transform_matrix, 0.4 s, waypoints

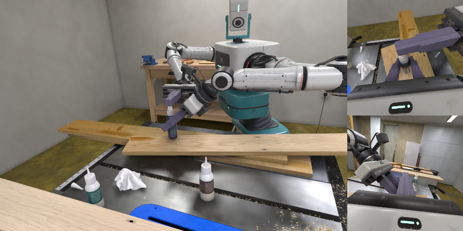R 437 333 186, 38 93 3, 93 -38 1, 0. L 448 328 100, 65 -39 -65, -50 -86 1, 33. Camera 491 1056 424, -8 -93 -37, -99 12 -8
right matrix: -0.022 0.926 0.378 0.437 -0.020 -0.378 0.925 0.333 1.000 0.013 0.027 0.186; gripper: 0.000
left matrix: 0.569 -0.504 0.650 0.448 -0.324 -0.864 -0.386 0.328 0.756 0.009 -0.655 0.100; gripper: 0.033

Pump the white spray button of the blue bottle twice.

right matrix: -0.010 0.927 0.376 0.436 0.000 -0.376 0.927 0.334 1.000 0.010 0.004 0.171
left matrix: 0.555 -0.504 0.662 0.449 -0.323 -0.864 -0.387 0.328 0.767 0.001 -0.642 0.108; gripper: 0.023
